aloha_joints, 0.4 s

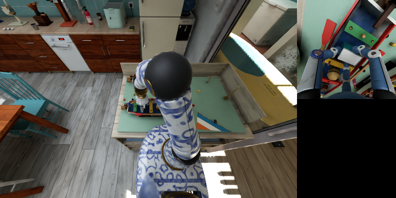R joints -53 21 -23 127 13 34 21, 363 192 949, 1 0 -100, 100 -1 1, 32, tips 0 -23 145, 21 12 146, -22 13 146. Torso joints 582. Base. Head 0 57. Camera 10 151 1594, 55 0 -84, 0 -100 0
[-0.925, 0.359, -0.400, 2.214, 0.231, 0.598, 0.366, 0.23, 0.000, -0.023, 0.145, 0.021, 0.012, 0.146, -0.022, 0.013, 0.146, 0.582, 0.000, 0.000, 0.000, -0.003, 0.993]

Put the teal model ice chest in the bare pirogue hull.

[-0.912, 0.382, -0.385, 2.219, 0.248, 0.570, 0.351, 0.12, 0.000, -0.021, 0.144, 0.008, 0.010, 0.141, -0.008, 0.009, 0.141, 0.582, 0.000, 0.000, 0.000, -0.003, 0.993]
